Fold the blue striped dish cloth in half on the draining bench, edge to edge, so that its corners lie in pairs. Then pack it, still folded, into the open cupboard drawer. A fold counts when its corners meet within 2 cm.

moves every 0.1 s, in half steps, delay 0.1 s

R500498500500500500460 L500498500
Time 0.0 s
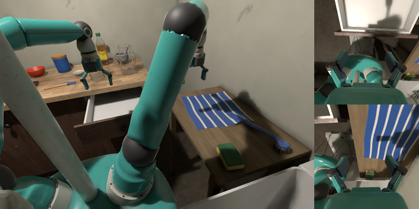C535 R533581409500600500596500528096e509513342 L422578402500600500596500528096e387518339

R504504487499502499460 L483496492
R510512466496504499460 L455492484
R516520444494506500460 L431488475
R520526427493508499460 L415488472
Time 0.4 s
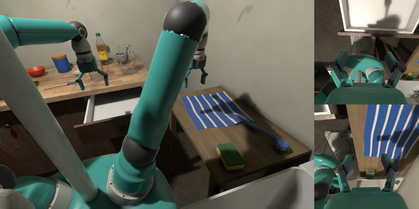C535 R534583405500600498597500526072e509513340 L416578400500600500596500528096e384516337

R523532421491508498460 L409488469
R523534418491508498470 L406488469
R523532418491508498500 L408488468
R522530422491508498500 L409488469
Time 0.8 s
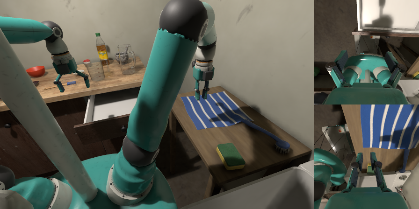C535 R539591388501600492598501520020e507511332 L396576393501600500596499528096e372512327

R518526435491508498500 L409488469
R513518453493506499500 L408488471
R509510473 L431490478
R505502488 L470494489
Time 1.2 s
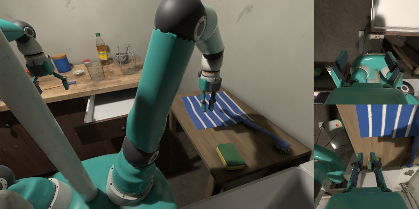C535 R543596375501599487599501515020e505509329 L377573386501600500596499528096e362510317

R503500497499500499500
hold
hold
hold
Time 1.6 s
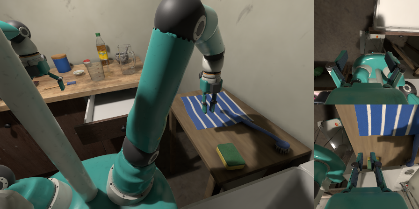C535 R543597374502599486599500515020e505509328 L375573386500600500596500528096e361510315

R500496500
L501496501
R500496500
L501496499
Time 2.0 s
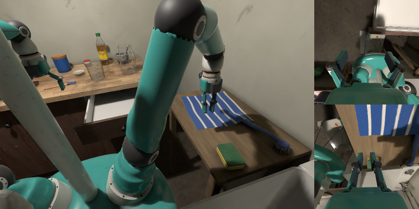C535 R543596374502599486599500515020e505509328 L375573386500600500596500528096e361510315

hold
hold
R526506504
R552516512503500500500
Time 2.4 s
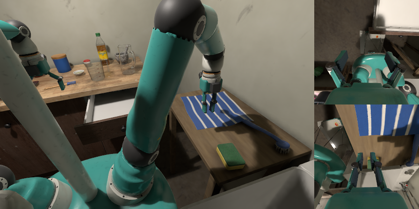C535 R544596375502599486599500515020e505509328 L375573386500600500596500528096e361510315

R572524516504500501500
R580528519506500500500
R583528519506498500500
R585528520506498500500
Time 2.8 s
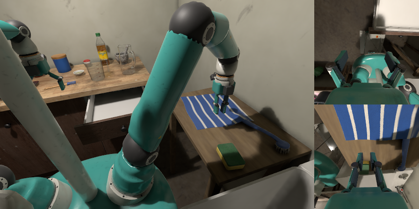C535 R560602378501599490599500515020e512513336 L375573386500600500596500528096e361510315

R586528518506500500500 L500498500
R585528520506500500500
R585528520506500500500
R585530520506498500500
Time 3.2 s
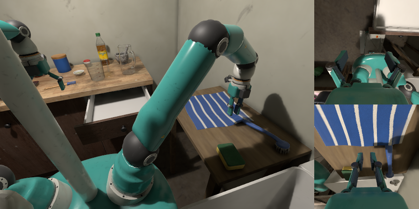C535 R578609383500600493599501516020e524522345 L375573386500600500596500528096e361510315

R585530520506498500500
R585528520507500498500
R583528519507500498500
R577530516506500500500
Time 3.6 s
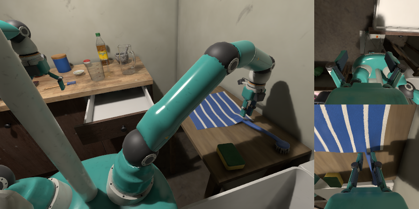C535 R596615388500600498599501516020e536536351 L375573386500600500596500528096e361510315

R556536513
R532538510
R513534504501500499500
R504528501
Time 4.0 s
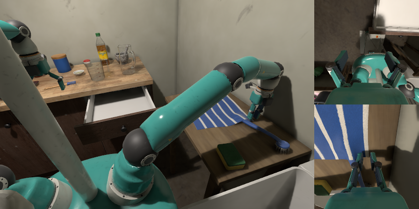C535 R607624390499600499599501516020e545552355 L375573386500600500596500528096e361510315

R501516499
hold
hold
hold
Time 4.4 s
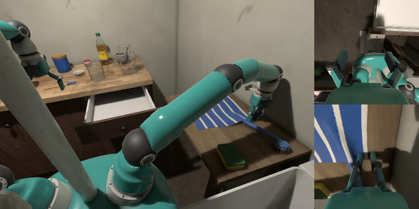C535 R607626390500600500599500516020e546553355 L375573386500600500596500528096e361510315

R499506499500500500480
hold
R496504499
hold
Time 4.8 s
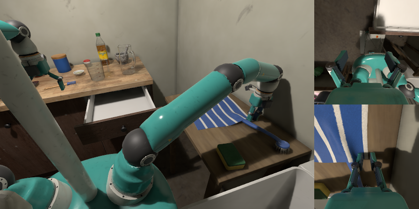C535 R607626390499600500599501516017e546553355 L375573386500600500596500528096e361510315

R497504500
R497500500
R496492499
R496484499
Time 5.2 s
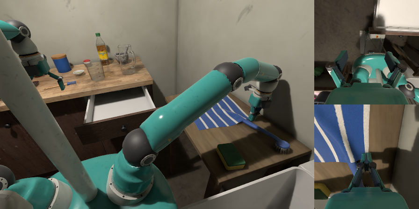C535 R606626390500600500599500516000e545552355 L375573386500600500596500528096e361510315

R494470497
R493464499
R496476499
hold
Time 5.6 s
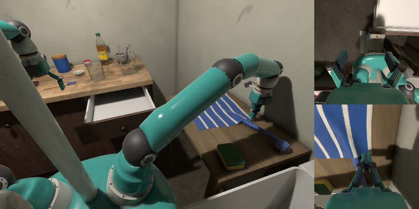C535 R605620390500600500599500516000e544549354 L375573386500600500596500528096e361510315

R500498500
hold
R500498500500500500522
R509504502500500503500
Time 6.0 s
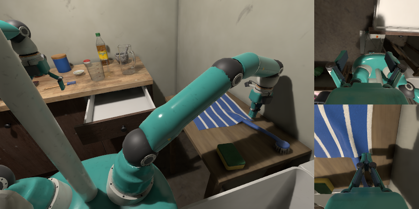C535 R605620390500600500599500516000e544548354 L375573386500600500596500528096e361510315

R514512505
R511520502500500503500
R506520500
R503518500499500501500
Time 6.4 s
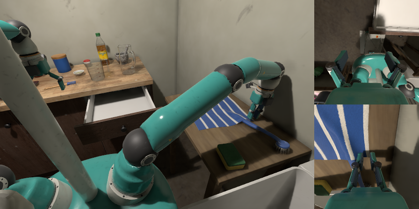C535 R607623391498600500599502516022e546553355 L375573386500600500596500528096e361510315

R501516501
R500512500
hold
hold
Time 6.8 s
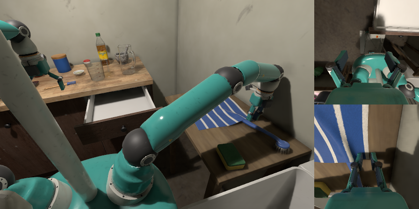C535 R607626391497600499599503516022e547556356 L375573386500600500596500528096e361510315

hold
R499504499500500500478
R497504500
R496504499
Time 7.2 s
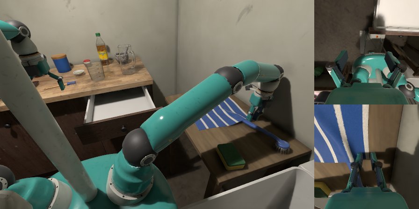C535 R607626391497600499599503516022e547556356 L375573386500600500596500528096e361510315

hold
R499504499
R497502500
R496494499
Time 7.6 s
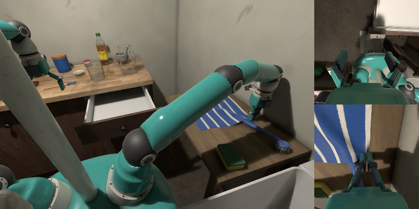C535 R606626390497600500599503516002e546554356 L375573386500600500596500528096e361510315

R496486499
R496472499
R493464499
R494476497
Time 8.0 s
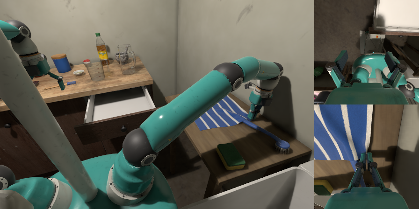C535 R605622390497600499599503516002e545552355 L375573386500600500596500528096e361510315

hold
R500498500
hold
hold
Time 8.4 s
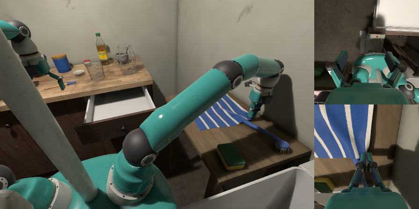C535 R604620390497600499599503516002e545550355 L375573386500600500596500528096e361510315

hold
R483480495501500496500
R463460490501500493500
R447444490502498491500
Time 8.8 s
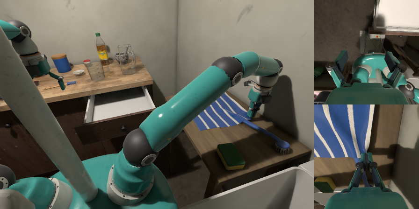C535 R602618390499600500599501516002e543547354 L375573386500600500596500528096e361510315

R440442489501500493500
R439446487501500493500
R436448485501500490500
R431454484501500490500
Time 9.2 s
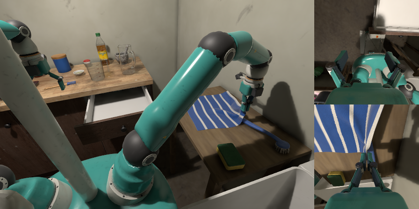C535 R589606387506600501598494517002e531529348 L375573386500600500596500528096e361510315

R427460485501500490500
R424474485502500489500
R423488484502500489500
R421504483502500489500
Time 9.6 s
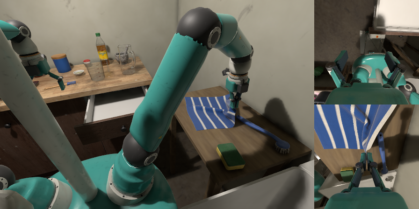C535 R573600384515599503597484516002e516516339 L375573386500600500596500528096e361510315

R423518484502500489500
R427530485501500490500
R431538486501500490500
R436546488502500491500
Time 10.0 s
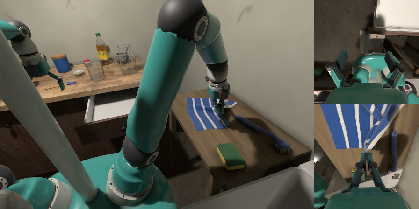C535 R556605380524597504596476516002e506510330 L375573386500600500596500528096e361510315

R439552487502500491500
R441554487500500492500
R444554487500500492500
R454546491503500494500
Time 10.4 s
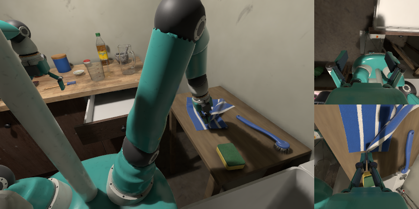C535 R543616377531595505594469516002e505509328 L375573386500600500596500528096e361510315

R466534493503500497500
R481518497501500499500
hold
hold
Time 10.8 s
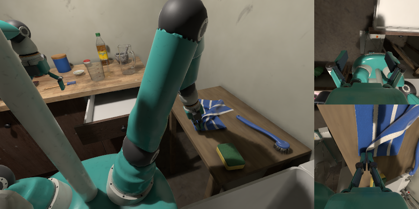C535 R537623376533594506593466516002e506510331 L375573386500600500596500528096e361510315

hold
hold
R490494502499504499500
R480492504500508497500
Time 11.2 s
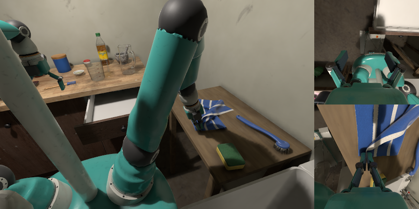C535 R537623376533594506593466516002e507510331 L375573386500600500596500528096e361510315

R476496505501510499500
R476502505500508500500
hold
R496500502500502500500
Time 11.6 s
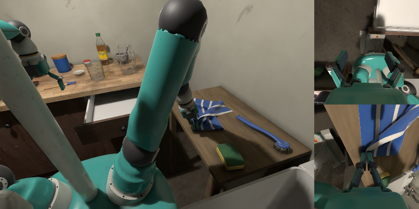C535 R532623377534594504593465510002e507510332 L375573386500600500596500528096e361510315

hold
hold
R500496500500500500518
hold
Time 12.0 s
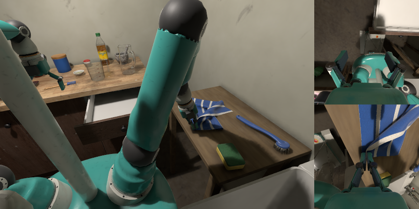C535 R532623378534594504593465510002e507510333 L375573386500600500596500528096e361510315

R499494499
R499494499
R497490497
R496482499
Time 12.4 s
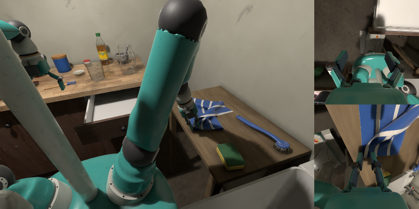C535 R531622377534594503593465510020e507510332 L375573386500600500596500528096e361510315

R494462500
R497442503500502503500
R508434521500510506500
R522436544499518510500
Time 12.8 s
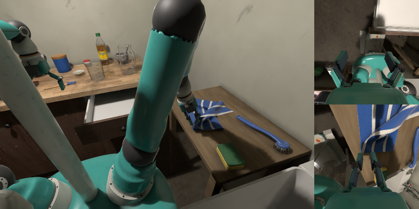C535 R531613378533594503594466508020e504509325 L375573386500600500596500528096e361510315

R539450567498524514500
R548466581498528517500
R552472585497532519500
R555472585497532519500
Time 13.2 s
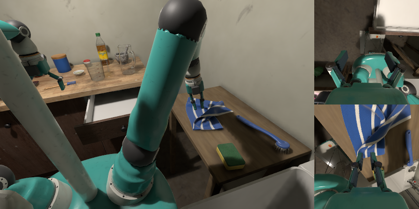C535 R539603393523597496597477490020e507510333 L375573386500600500596500528096e361510315

R554472587499532518500
R552472585501532517500
R551474581499532516500
R548476576498530514500
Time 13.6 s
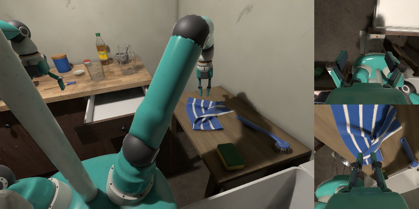C535 R550597412507599491594491467020e515520352 L375573386500600500596500528096e361510315

R540480563499524513500
R532484548500518508500
R520490526499510504500
R507496507500504500500
